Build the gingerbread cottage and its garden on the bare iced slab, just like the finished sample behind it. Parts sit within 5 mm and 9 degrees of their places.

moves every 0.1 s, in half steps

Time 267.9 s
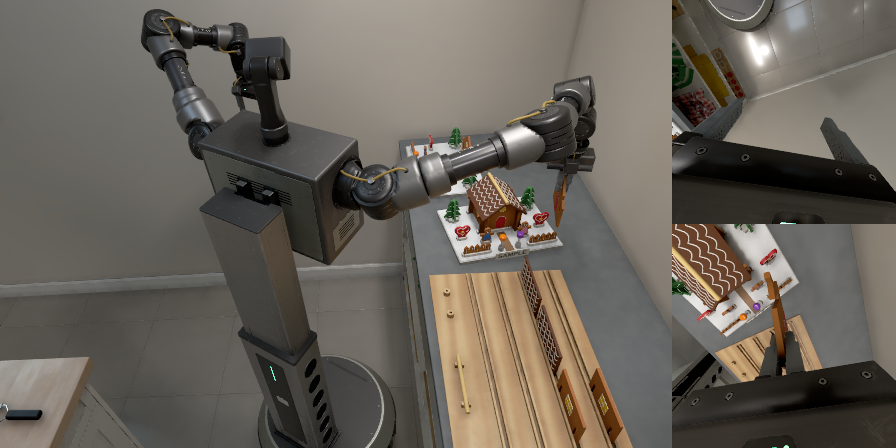C542 R636728524500600500597500477007e598649477 L403717639500600500415500552110e357624605

B500500573
L499500498 B500500577
L496500498 B500500579
B500500581
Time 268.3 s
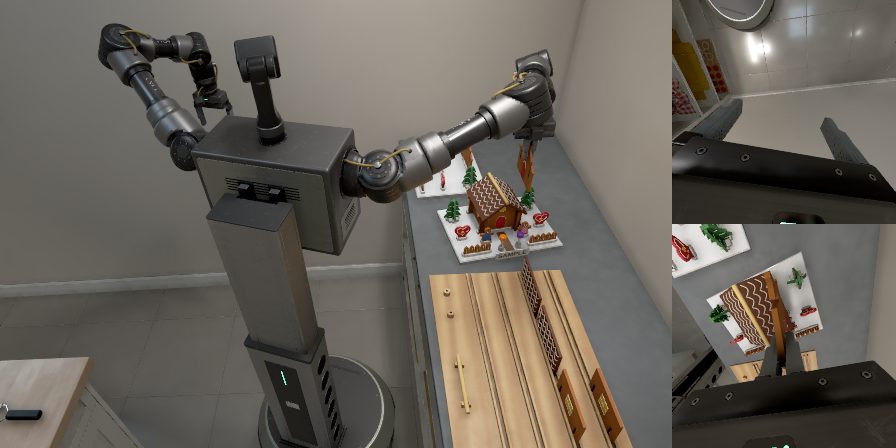C542 R623729566500600500600500499007e596650512 L370717627500600500405500532110e332624583

B500500579
B500500575
B500500570
B500500564
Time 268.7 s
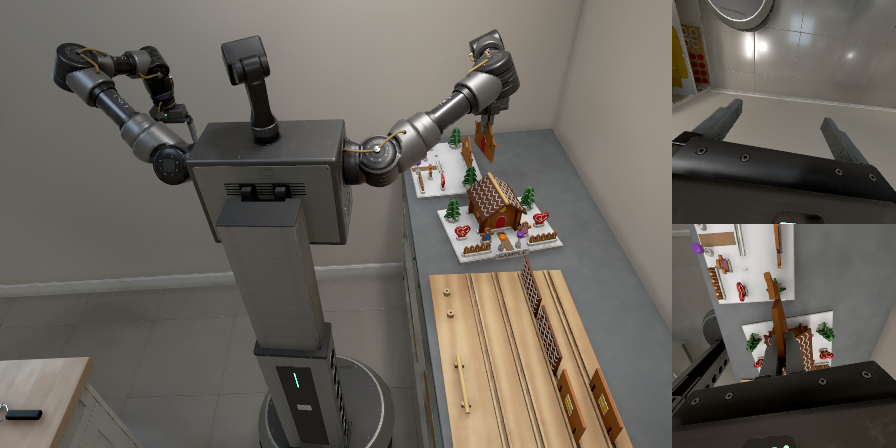C542 R600728605500600500598500522007e587650546 L340717607500600500401500510110e313624555

L504498500 B500500556
B500500547
R502500499 B500500536
R503500498 B500500524
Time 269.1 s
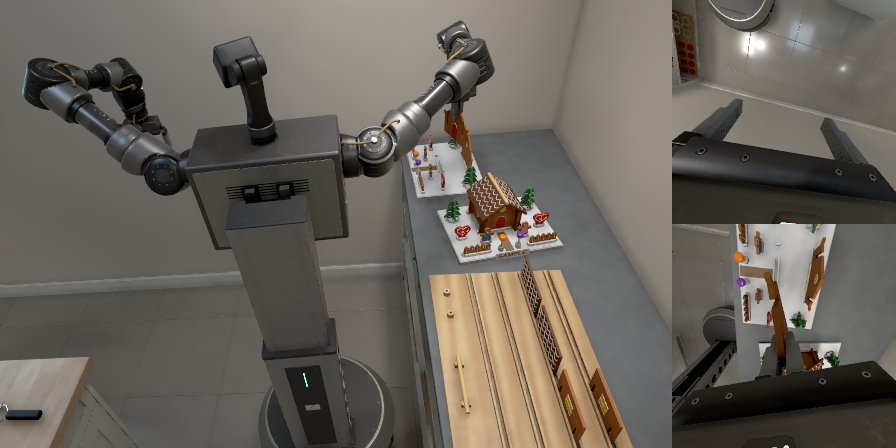C542 R581728626500600500594500535007e577650566 L324717591500600500400500496110e305624536

L503498501 B500500512
R507500496500502500500 L504498502
hold
hold
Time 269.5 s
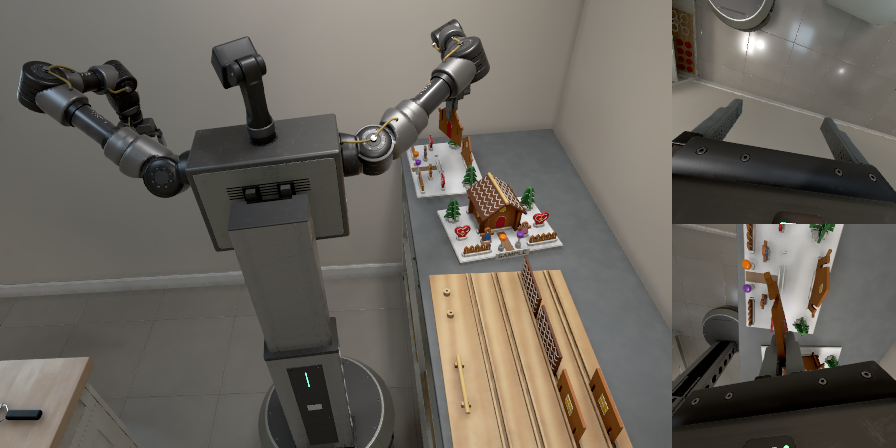C542 R579728628500600500593500537007e575650569 L322717589500600500400500493110e304624534

L500500500
hold
hold
hold
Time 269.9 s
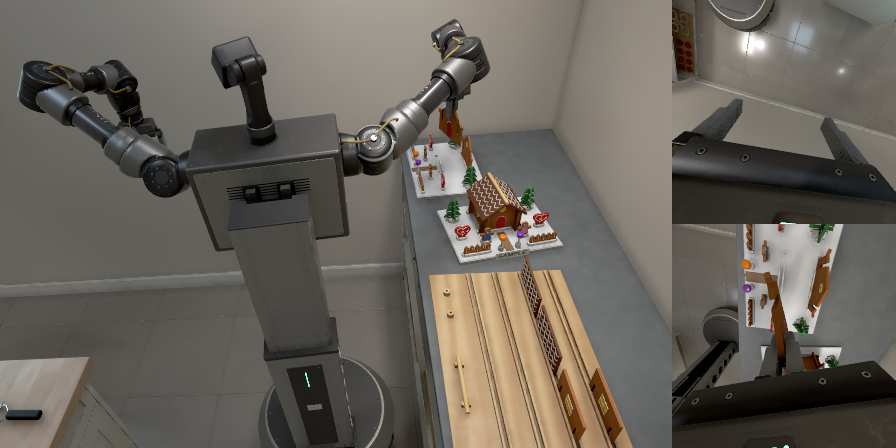C542 R579728628500600500593500537007e575650568 L322717589500600500400500494110e304623534

hold
R500516507500504500500
R495534515500508500500
R490562528500518500500
